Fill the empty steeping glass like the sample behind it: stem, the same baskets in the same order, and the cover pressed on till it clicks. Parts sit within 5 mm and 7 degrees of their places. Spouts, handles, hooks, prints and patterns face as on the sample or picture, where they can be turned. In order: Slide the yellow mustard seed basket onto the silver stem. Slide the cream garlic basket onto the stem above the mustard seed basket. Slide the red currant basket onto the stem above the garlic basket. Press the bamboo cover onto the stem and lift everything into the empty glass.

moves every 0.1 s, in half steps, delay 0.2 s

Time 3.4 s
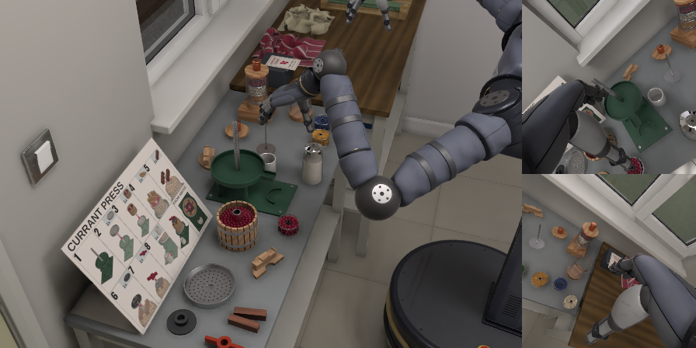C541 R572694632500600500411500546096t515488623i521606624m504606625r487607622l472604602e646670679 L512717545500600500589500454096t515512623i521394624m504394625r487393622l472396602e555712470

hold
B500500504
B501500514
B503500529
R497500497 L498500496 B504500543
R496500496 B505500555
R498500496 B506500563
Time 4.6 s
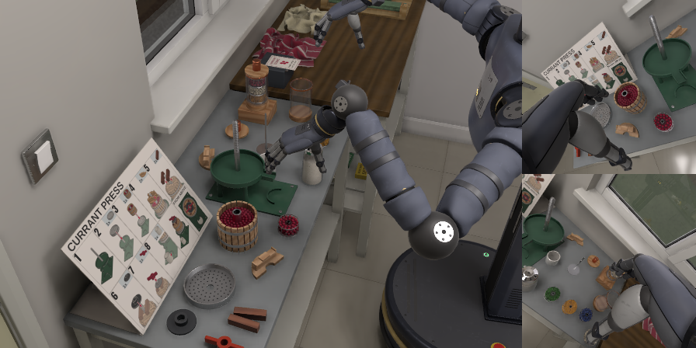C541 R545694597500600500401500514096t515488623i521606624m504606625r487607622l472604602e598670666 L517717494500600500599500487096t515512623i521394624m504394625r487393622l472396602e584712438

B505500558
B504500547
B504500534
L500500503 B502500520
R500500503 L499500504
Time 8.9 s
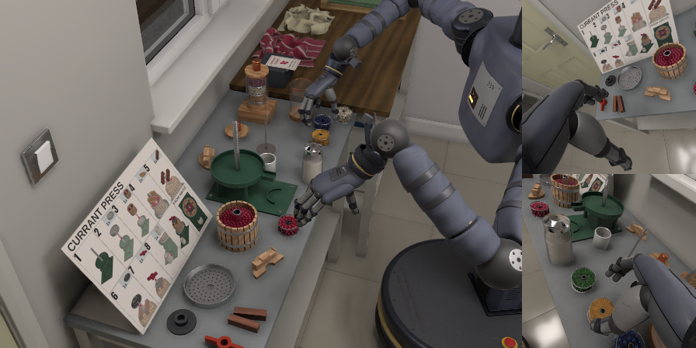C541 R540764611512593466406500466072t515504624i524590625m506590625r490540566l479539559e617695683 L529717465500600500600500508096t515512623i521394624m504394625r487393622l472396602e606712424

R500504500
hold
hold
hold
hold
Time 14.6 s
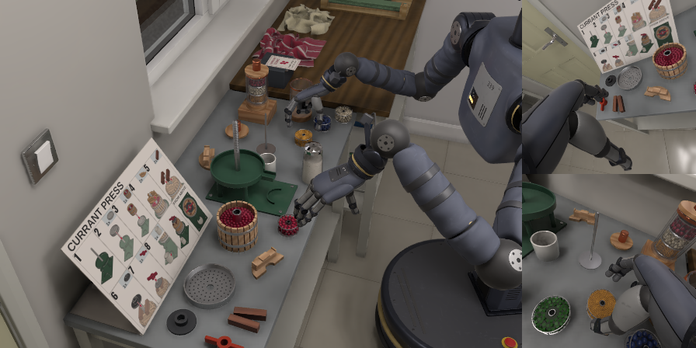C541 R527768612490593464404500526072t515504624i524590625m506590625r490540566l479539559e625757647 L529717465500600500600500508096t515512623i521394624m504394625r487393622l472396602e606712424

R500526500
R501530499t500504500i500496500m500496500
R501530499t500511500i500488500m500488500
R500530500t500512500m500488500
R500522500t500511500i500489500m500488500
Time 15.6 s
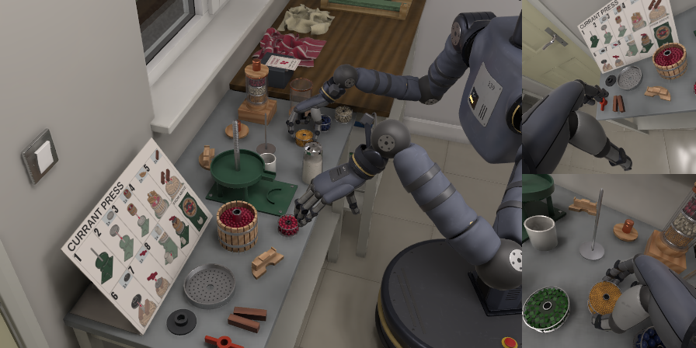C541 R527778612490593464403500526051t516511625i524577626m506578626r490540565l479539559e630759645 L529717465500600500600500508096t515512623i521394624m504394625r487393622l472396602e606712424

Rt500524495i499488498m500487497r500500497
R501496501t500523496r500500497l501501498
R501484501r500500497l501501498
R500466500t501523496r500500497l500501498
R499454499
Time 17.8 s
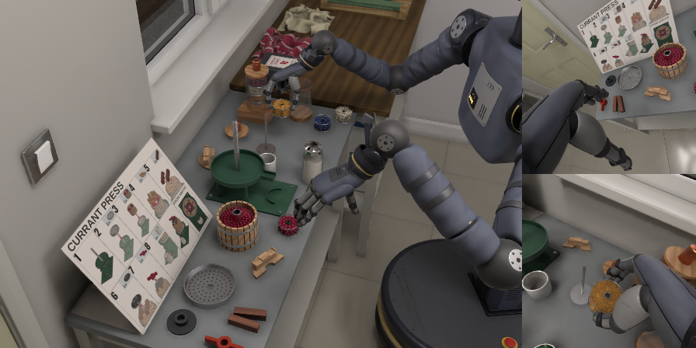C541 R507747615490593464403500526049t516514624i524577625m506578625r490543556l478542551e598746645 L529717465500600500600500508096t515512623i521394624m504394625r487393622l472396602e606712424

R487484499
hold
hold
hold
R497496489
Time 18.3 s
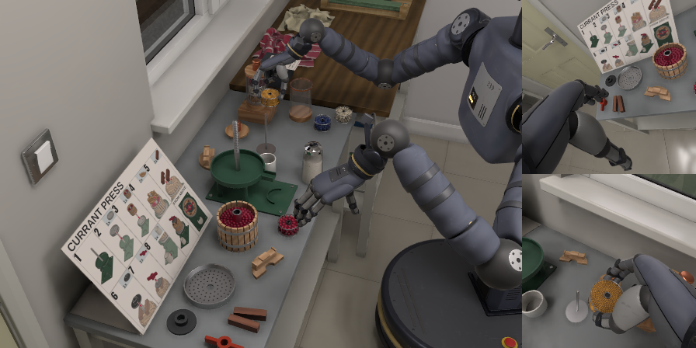C541 R501742615490593464403500526049t516514624i524577625m506578625r490543556l478542551e593744644 L529717465500600500600500508096t515512623i521394624m504394625r487393622l472396602e606712424

R494494475
R490496461t501524496
R487500455
R489500459
R492500468
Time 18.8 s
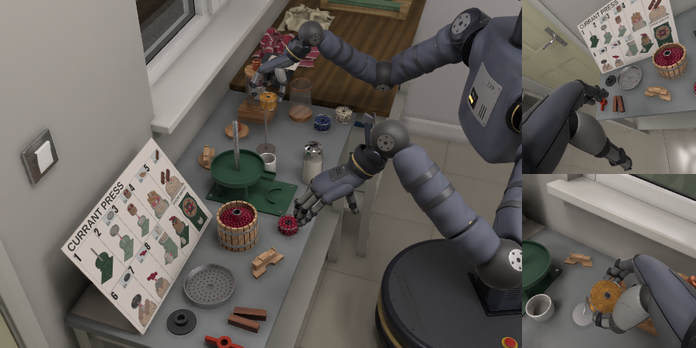C541 R499741607490593464403500526049t516514624i524577625m506578625r490543556l478542551e590744640 L529717465500600500600500508096t515512623i521394624m504394625r487393622l472396602e606712424

R495502482
R497506492
R500510497
R500514500
R501516501
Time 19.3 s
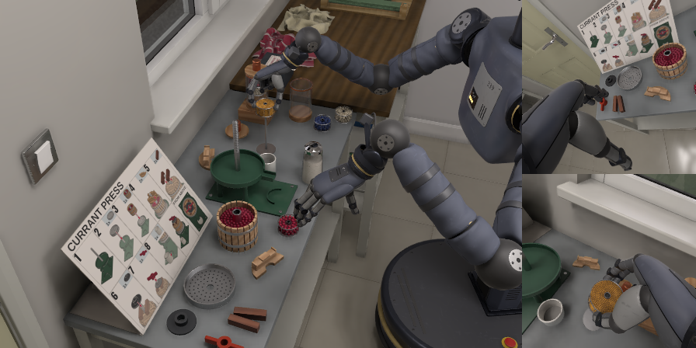C541 R498743602490593464403500526049t516514624i524577625m506578625r490543556l478542551e588744637 L529717465500600500600500508096t515512623i521394624m504394625r487393622l472396602e606712424

R501520501
R500532500
R500546500
R500560500
R500570500
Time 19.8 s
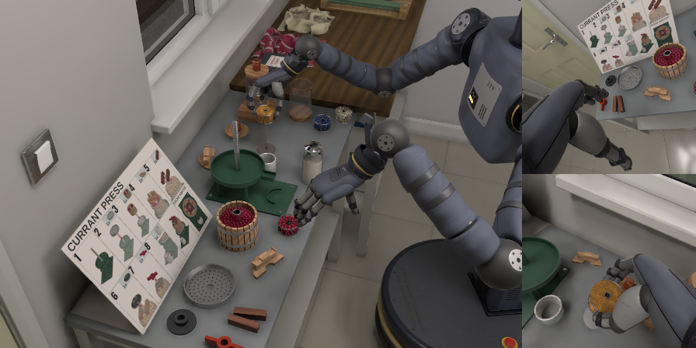C541 R498751603490593464403500526049t516514624i524577625m506578625r490543556l478542551e592748637 L529717465500600500600500508096t515512623i521394624m504394625r487393622l472396602e606712424

R501572499
R503572500
R501564501t500524495
R501554501
R500536500
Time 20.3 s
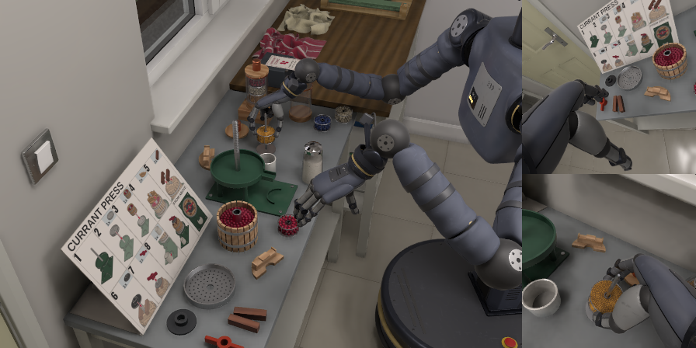C541 R498769603490593464403500526049t516514624i524577625m506578625r490543556l478542551e598752636 L529717465500600500600500508096t515512623i521394624m504394625r487393622l472396602e606712424

R500524500
R500512500
R500506500
hold
hold
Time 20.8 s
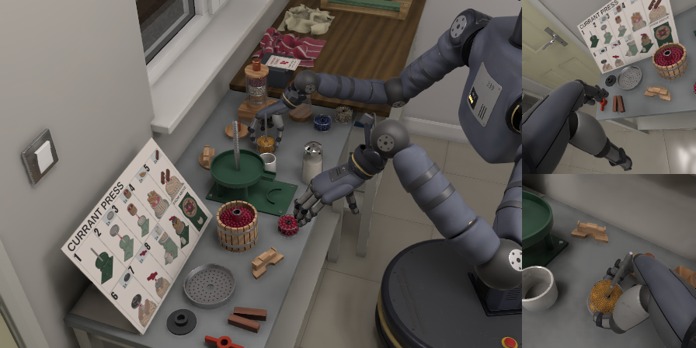C541 R498777603490593464403500526049t515514624i524577625m506578625r490543556l478542551e601755635 L529717465500600500600500508096t515512623i521394624m504394625r487393622l472396602e606712424

Rt501518497i499491499m500490498
Rt500506500i500497500m500497500
Rt500499500i500501500m500501500
Rt500498500i500502500m500502500
Rt500497500i500504500m500503500
Rt500496500i500504500m500504500
Ri500504500m500504500r500498504l501499504
Rt500499500i499503500l500499503
R501498501t500498500i499505500m500504500r500498507l501498506
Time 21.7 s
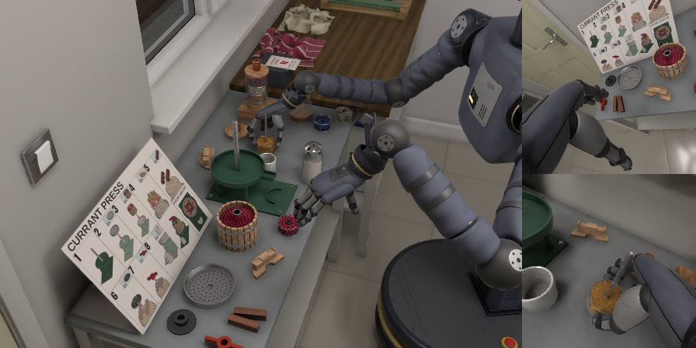C541 R497777603490593464403500526058t515509624i525582625m506583625r490543556l478542551e601755635 L529717465500600500600500508096t515512623i521394624m504394625r487393622l472396602e606712424

R503486506t500496500i499506500m500505500r500500504l500499503
R505470513t500497500i500504500m500503500r500500503l500500503
R513462518504502496500t500496500i500504500m500503500r500500502l500500502
R525458523505504491500i500502500m500502500r500500502
R546452530508506488500r500500502
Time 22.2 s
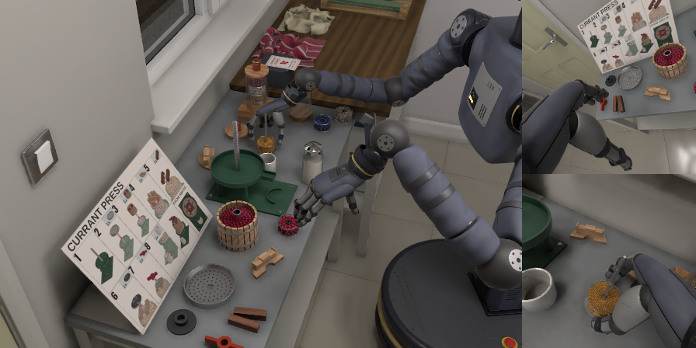C541 R498774604490593464404500526067t515506624i523588625m506588625r490541562l478540557e601754636 L529717465500600500600500508096t515512623i521394624m504394625r488393622l472396602e606712424

R566448535509506484500r500500502l501500501
R579448536509506484500
R585448536508506488500r500499501
R587452536505502491500l500499501
R590454538503500494500
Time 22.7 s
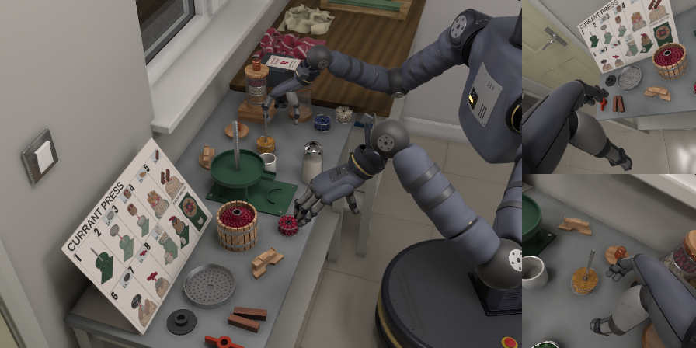C541 R515759613499596472406509532072t515503624i524590625m506590625r490541565l479540559e605750646 L529717465500600500600500508096t515512623i521394624m504394625r487393622l472396602e606712424

R593462541499500499500
R596472544497498503500
R595486548496496504500
R594502552493494507500
R585526555492494509500e634524483
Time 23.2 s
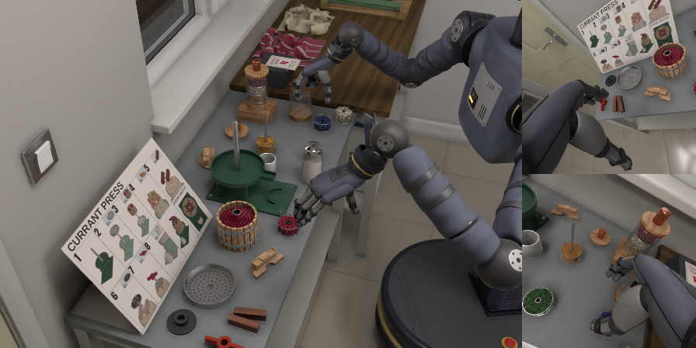C541 R540749624499596472406509533072t515503624i524590625m506590625r490540566l479539560e625750657 L529717465500600500600500508096t515512623i521394624m504394625r487393622l472396602e606712424

R575548557493494510500
R558564558495496509500
R543572551495496509500
R525562535496498507500
R513544521499498504500
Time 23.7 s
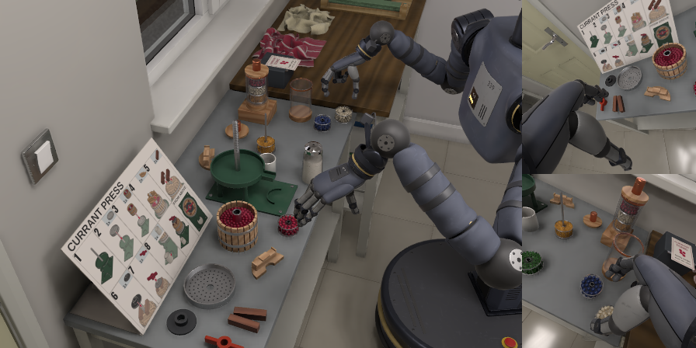C541 R560760639492594466404502528072t515503624i524590625m506590625r490540566l479539560e658755647 L529717465500600500600500508096t515512623i521394624m504394625r487393622l472396602e606712424

R506522508
R501508501500500500500
hold
hold
R500508500
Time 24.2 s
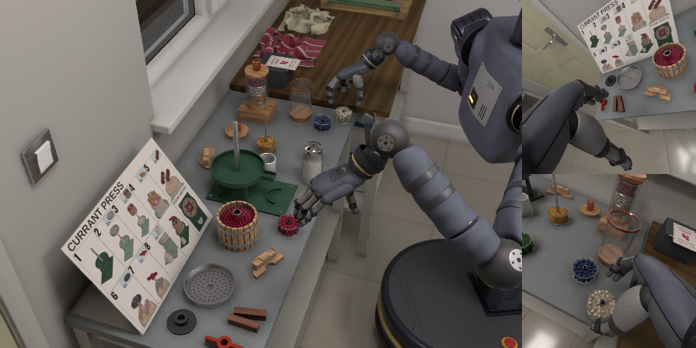C541 R562768643490593464403500526072t515503624i524590625m506590625r490540566l479539560e663756644 L529717465500600500600500508096t515512623i521394624m504394625r487393622l472396602e606712424

R500518500
R500526500
R500530500t500504500i500496500m500496500
R499532501t500512500i500488500m500488500
R499528501t500512500i500488500m500488500
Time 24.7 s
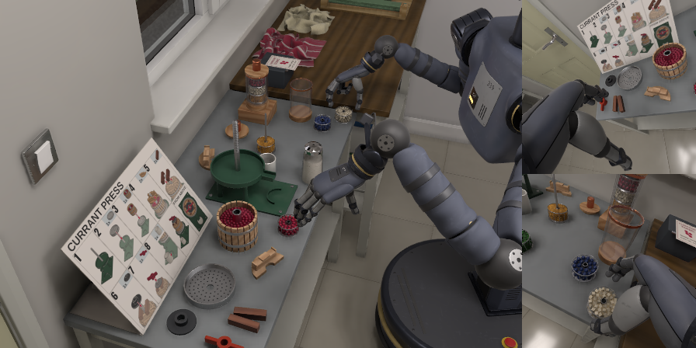C541 R562771643490593464404500526072t515503624i524590625m506590625r490540566l479539560e664756643 L529717465500600500600500508096t515512623i521394624m504394625r487393622l472396602e606712424

R500522500t500511500i500488500m500488500
R501516499t500498500i500488500m500491500
Rt500506499i500498499m500497499r500500499l500501499
Rt501518498i499496499m500495498r500500497l501501498
R500504500t501529496i499496499m500494498l501500497
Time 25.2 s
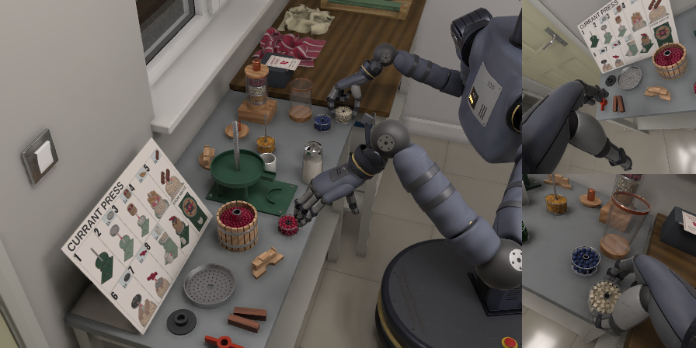C541 R562778643490593464404499526051t515509625i524575626m506576626r490540566l479539560e665757640 L529717465500600500600500508096t515512623i521394624m504394625r487393622l472396602e606712424

Rt501525496i499493499r500500497l501501497
R500502500t500524495i499488498m499487497r500500497
R500494500r500500497l500500498
R500484500t501523496r500500497l500500498
R500466500r500500497l500500498
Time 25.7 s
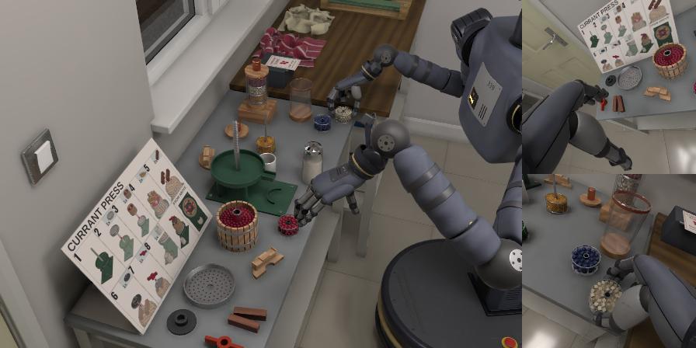C541 R562778643490593464404500526049t515514624i524578625m506579625r490540562l479540556e665757640 L529717465500600500600500508096t515512623i521394624m504394625r487393622l472396602e606712424

R500454500
R500458500m500487497r500501498l500501498
R500468500
R500482500
Rr499501499l500501498
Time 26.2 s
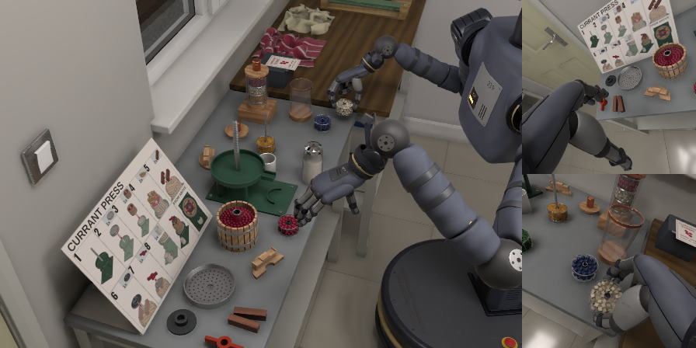C541 R562769643490593464404500526049t515514624i524577625m506578625r490540558l479541553e663755644 L529717465500600500600500508096t515512623i521394624m504394625r487393622l472396602e606712424

hold
hold
R494486495r500501499
R486468489
R472448480
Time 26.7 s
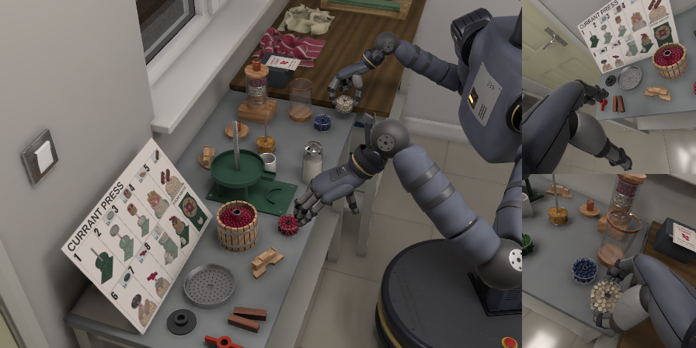C541 R562767643490593464404500526049t515514624i524577625m506578625r490541557l478542551e662755645 L529717465500600500600500508096t515512623i521394624m504394625r487393622l472396602e606712424

R462432470500502500500e430498530
R449430461500510500500
R439434457500520500500
R431444454500528500500
R425454451499532501500
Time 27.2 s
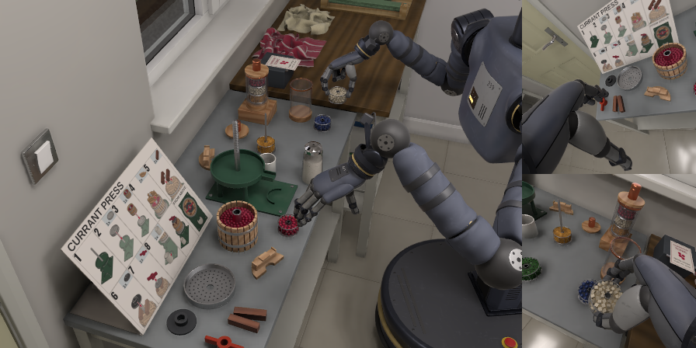C541 R552752635488593465405500531049t515514624i524577625m506578625r490542556l478542551e642754653 L529717465500600500600500508096t515512623i521394624m504394625r487393622l472396602e606712424

R419464449499534501500
R416472449499536501500
R415480450500536500500
R414488449500534500500
R415494450499532501500
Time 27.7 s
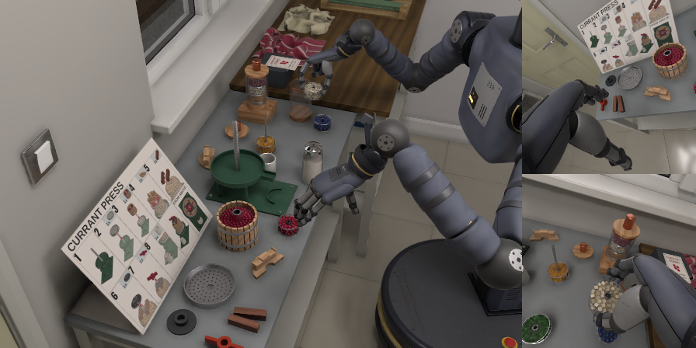C541 R530742622478593470420500560049t515514624i524577625m506578625r490542556l478542551e610751648 L529717465500600500600500508096t515512623i521394624m504394625r487393622l472396602e606712424

R424500456499530501500
R442504468500520500500
R461504480500510500500
R481502491
hold
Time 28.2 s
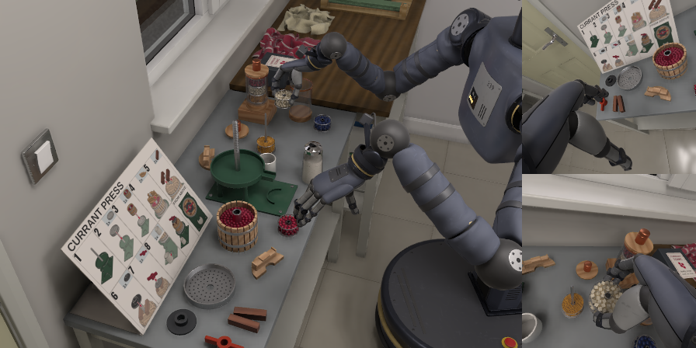C541 R510741612472593476436500577049t515514624i524577625m506578625r490542556l478542551e593749635 L529717465500600500600500508096t515512623i521394624m504394625r487393622l472396602e606712424

hold
hold
R490496493
R478496485
R468496478
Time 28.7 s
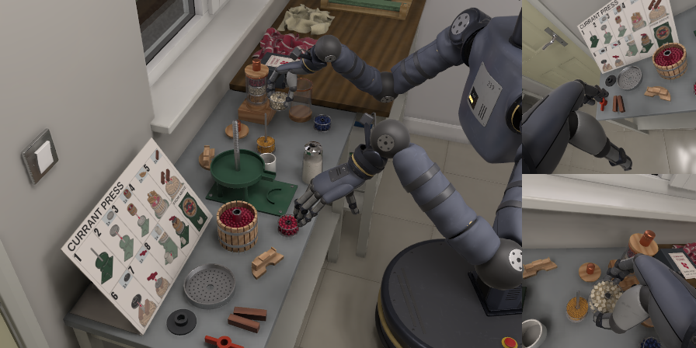C541 R508742610471593477438500578049t515514624i524577625m506578625r490542556l478542551e591749634 L529717465500600500600500508096t515512623i521394624m504394625r487393622l472396602e606712424

R462498473
R467500474
R474500481
R484502488
R494506495
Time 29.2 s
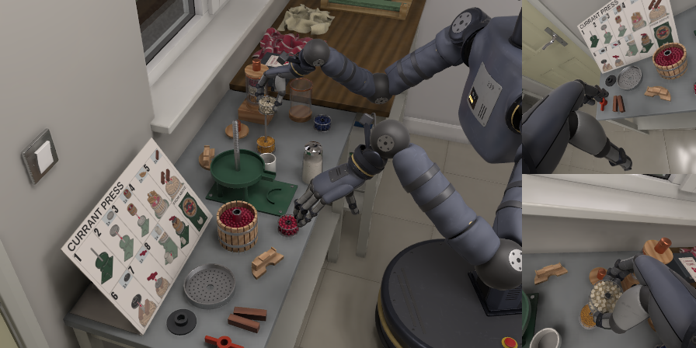C541 R498742604471593477438500578049t515514624i524577625m506578625r490542556l478542551e584746627 L529717465500600500600500508096t515512623i521394624m504394625r487393622l472396602e606712424

R499508499
R501512501
R501516501
R501522501
R500536500
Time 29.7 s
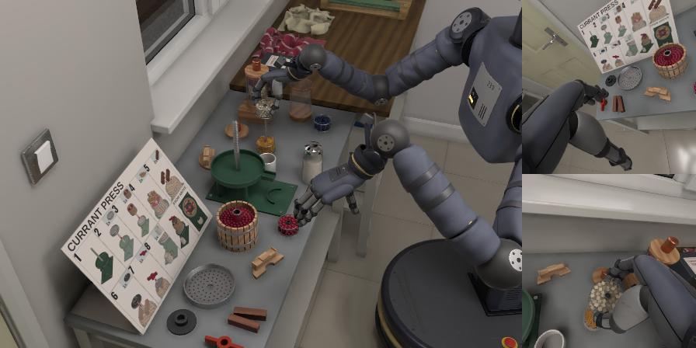C541 R497745603471593476437500578049t515514624i524577625m506578625r490542556l478542551e585747627 L529717465500600500600500508096t515512623i521394624m504394625r487393622l472396602e606712424

R500550500
R500562500
R500566500e529520508
R501564501e527518509
R501556501e524516504
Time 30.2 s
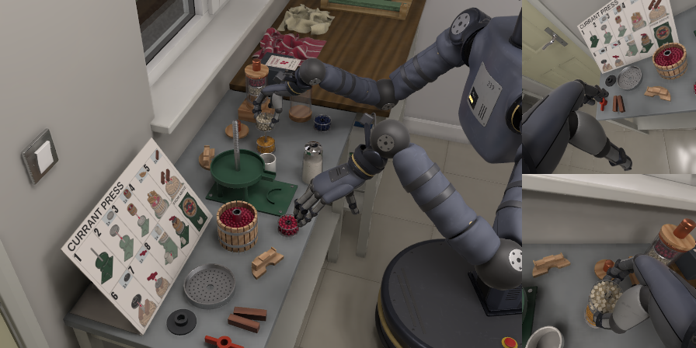C541 R497759603471593476437500578049t515513624i524577625m506578625r490542556l478542551e592752627 L529717465500600500600500508096t515512623i521394624m504394625r487393622l472396602e606712424

R501540501t503525495i498489498m500488497r500501500e517510499
R500524500e510506501
R500514500
hold
R500500500
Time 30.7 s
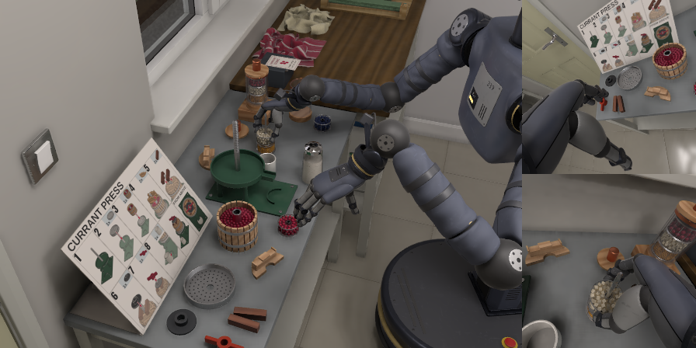C541 R497769603471593476438500578049t516514624i523577625m506578625r490543556l478542551e596755627 L529717465500600500600500508096t515512623i521394624m504394625r487393622l472396602e606712424

Rt501524496
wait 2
Rt500513499i499494500m500494499
Rt500501500i500501500m500500501
Rt500499500i500502500m500502500
Rt500498500i500503500m500503500
Rt500497500i500503500m500504500
Rt500496500i500505500m500504500r500499502l500499501
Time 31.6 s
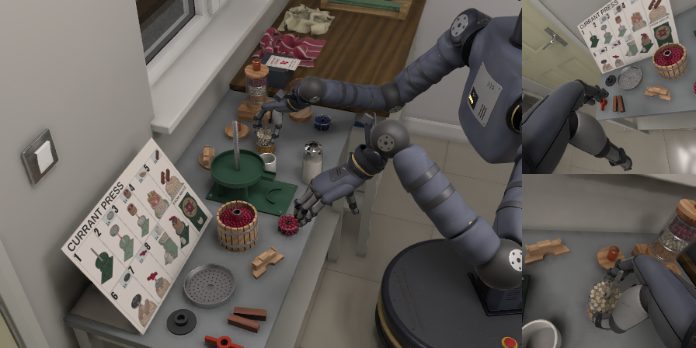C541 R497769603471593477438500578053t516511625i523579625m506580626r490543556l478542551e595755627 L529717465500600500600500508096t515512623i521394624m504394625r487393622l472396602e606712424

Rt500498500r500498504l501498505
Rr500499503l500499504
R503492503t500496500i500506500m500506500r500499506l501498504
R507476507l500499504
R516452509496500502500t500495500i500505500m500505500r500499505l501499504
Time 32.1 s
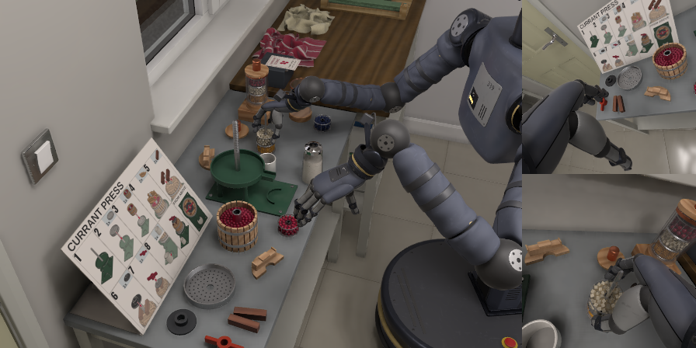C541 R498769603471593476438500578062t516508625i523585625m506585626r490541560l478540555e596754628 L529717465500600500600500508096t515512623i521394624m504394625r487393622l472396602e606712424

R526430511487500502500r500500502
R537414505480500501500r500500502
R542406493477500501500l500500501
R547408479479500502500e483490495
R550416465480500501500e477488487
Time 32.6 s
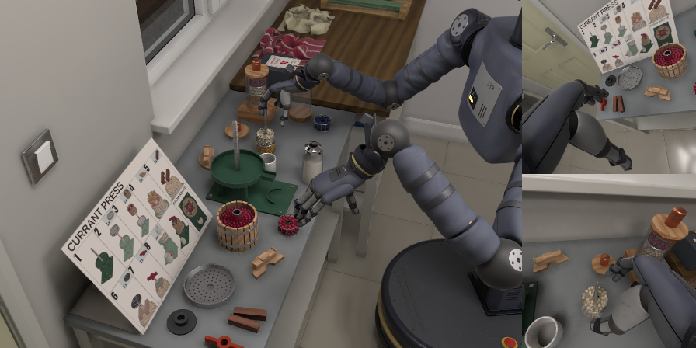C541 R505749604469588465438509578072t515503625i523590625m506590626r490541566l479539559e594753629 L529717465500600500600500508096t515512623i521394624m504394625r487393622l472396602e606712424

R549428448484500499500
R545444435490498499500
R540456422493498502500e462460522
R538472407494500500500e450422577
R535494404e443408564
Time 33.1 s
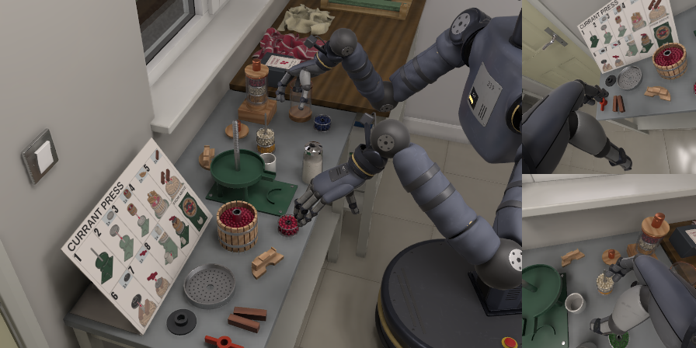C541 R518731588468583454437518576072t515503625i523590625m506590626r490541566l479539559e587748627 L529717465500600500600500508096t515512623i521394624m504394625r487393622l472396602e606712424

R528510400500500497500e441422519
R519522395504500498500e444438480
R509532394507498498500e450456453
R504540397508498497500e457468438
R500546401510500498500e465482426
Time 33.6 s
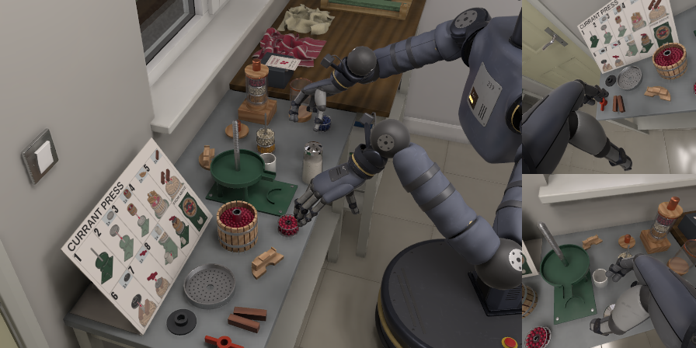C541 R524734560469584456438516576072t515503625i523590625m506590626r490541566l479539559e572729630 L529717465500600500600500508096t515512623i521394624m504394625r487393622l472396602e606712424

R493550403511500500500e476494414
R486556404513498498500e478486419
R480560410513498498500e474464423
R475562416511500500500e482470420
R466564422511500500500e497490412
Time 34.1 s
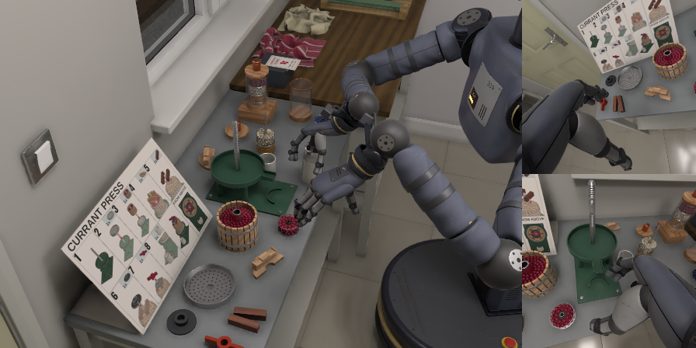C541 R522749534470589466437508578072t515503625i523590625m506590626r490541566l479539559e564723608 L529717465500600500600500508096t515512623i521394624m504394625r487393622l472396602e606712424

R462566429513500498500e507500413
R464564442511500500500e506490423
R472552463507500501500e501482449
R483534484503498500500e498484470
R493516496501498499500
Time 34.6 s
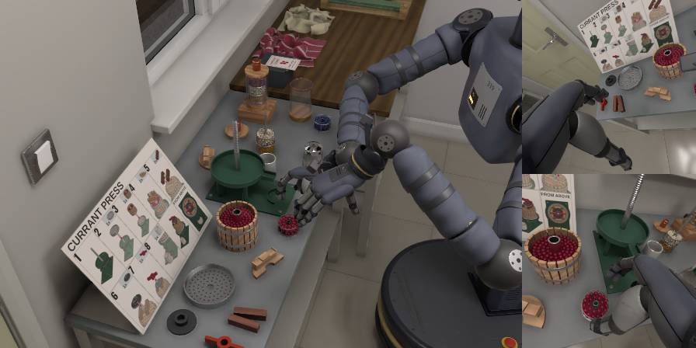C541 R513766517470592476438500578072t516503625i523590625m506590626r490541566l479539559e564720586 L529717465500600500600500508096t515512623i521394624m504394625r487393622l472396602e606712424

R499504501500500500500
hold
hold
R500510500
R500520500
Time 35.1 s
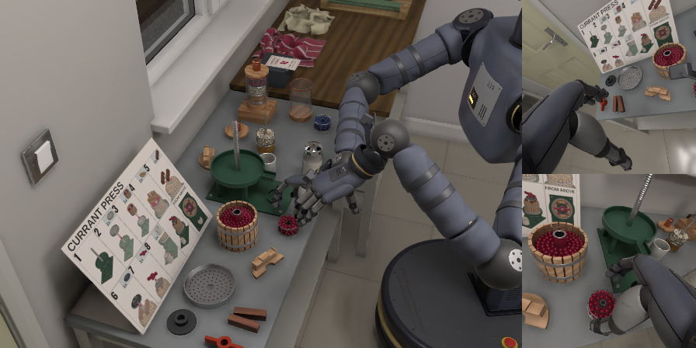C541 R512768517470593477437500578072t516503625i523590625m506590626r490541566l479539559e564719585 L529717465500600500600500508096t515512623i521394624m504394625r487393622l472396602e606712424

R501526501
R501530501t499503500i500495500m500496500
R501530501t499511500i500488500m500488500
R500528500i500488500m500488500
R500524500t500510500i500488500m500488500
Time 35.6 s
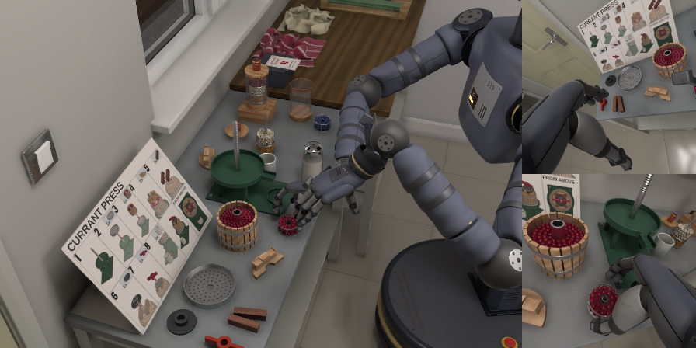C541 R512775517471593477437500578064t515506625i523585625m506586626r490541566l479539559e566723585 L529717465500600500600500508096t515512623i521394624m504394625r488393622l472396602e606712424

R500516500t500510500i500488500m500487500
Rt500503500i500499500m500498499
Rt501513498i499497499m500496498r500500498l500501498
Rt501524496i499494498m500493496r500500497l501500497
Rt501524496i499491498m500491497l501501497
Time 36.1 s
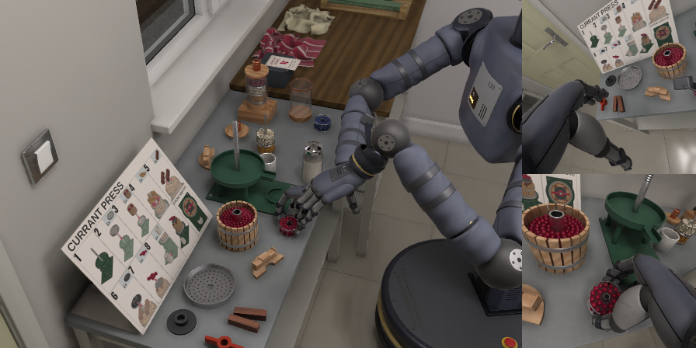C541 R512778517470593476437500578051t515510625i524576626m506577626r490541566l479539559e566724584 L529717465500600500600500508096t515512623i521394624m504394625r487393622l472396602e606712424

Rt500524496i499488498m500487497r500500497l501501498
R500494503r500500497l501500498
R500484503l500500498
R500466500r500500497l500500498e489480503
R501454499
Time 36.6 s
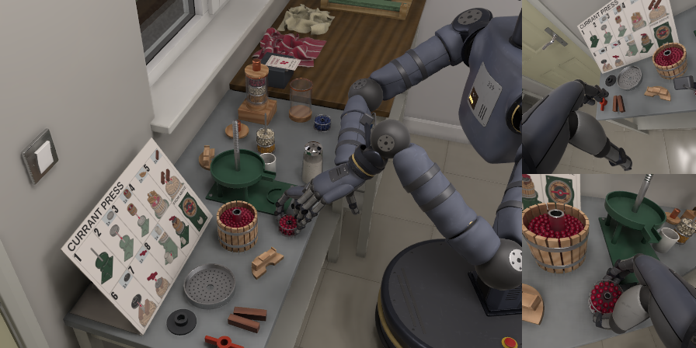C541 R512777517471593477437500578049t515513624i524576625m507578625r490541561l479540555e566724585 L529717465500600500600500508096t515512623i521394624m504394625r487393622l472396602e606712424

R500458500r500501497l500501498
R500468500
R499484501
R500494500t502524496r499501498l500501498
hold
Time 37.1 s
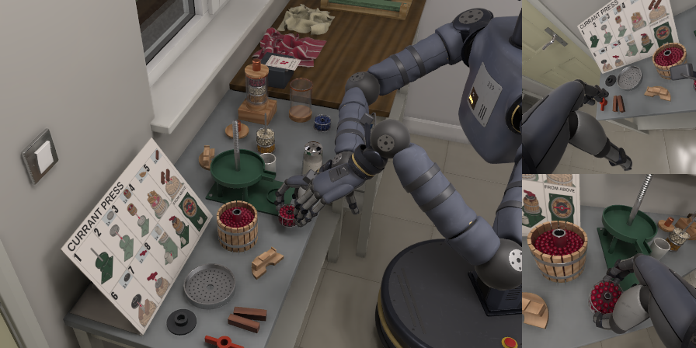C541 R512768517471593477437500578049t515513624i524576625m507578625r490541558l479541552e564719585 L529717465500600500600500508096t515512623i521394624m504394625r487393622l472396602e606712424

hold
R502484510
R503466520e484472526
R507444537500498500500e474454545
R510428548500494500500e476456560
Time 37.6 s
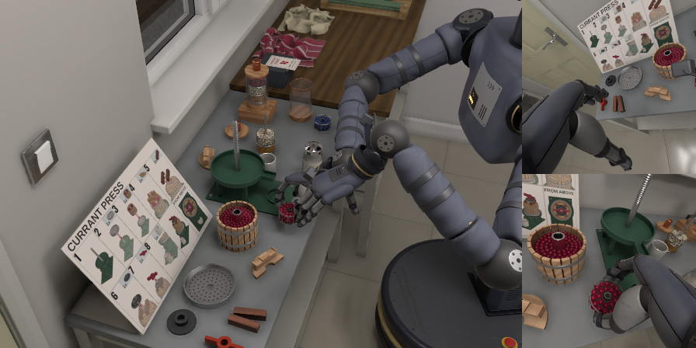C541 R512764519470593477437500578049t515513624i524576625m507578625r490542556l478542551e562717588 L529717465500600500600500508096t515512623i521394624m504394625r487393622l472396602e606712424

R510422562501494499500e482464574
R509424572501494499500e487466578
R508432582500494500500e493468589
R504440589500494500500e500472593
R503450596500494500500e509478599
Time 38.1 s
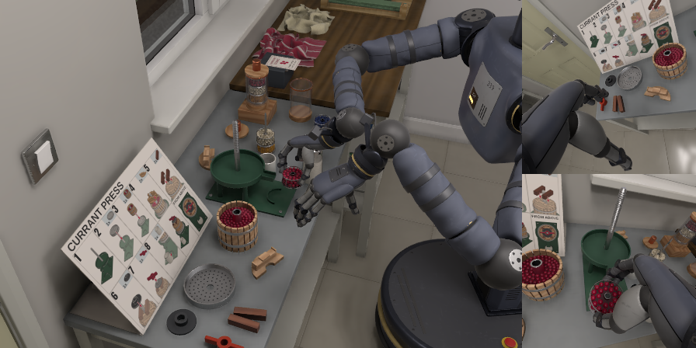C541 R515746534472593475434500575049t515513624i524576625m507578625r490542556l478542551e558708603 L529717465500600500600500508096t515512623i521394624m504394625r487393622l472396602e606712424

R503458599501494499500e516478600
R500468602501494499500e524482600
R497476602500494500500e534484604
R496484603500494500500e543488601
R496490606500494500500e551488597
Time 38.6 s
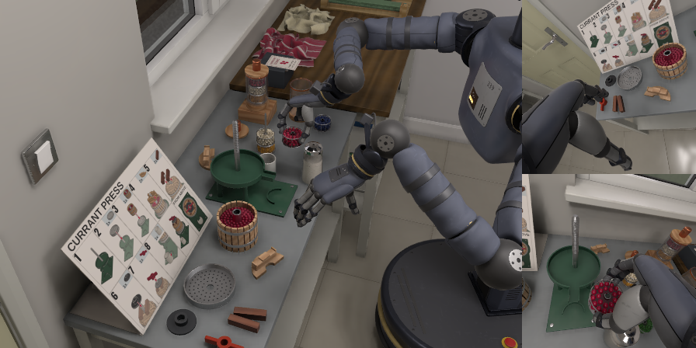C541 R515734563473593473429500570049t515513624i524576625m507578625r490542556l478542551e564701636 L529717465500600500600500508096t515512623i521394624m504394625r487393622l472396602e606712424

R492498608500494500500e559492594
R489504605501494499500
R488510604501494499500
R482516601500494500500
R476524596500494500500
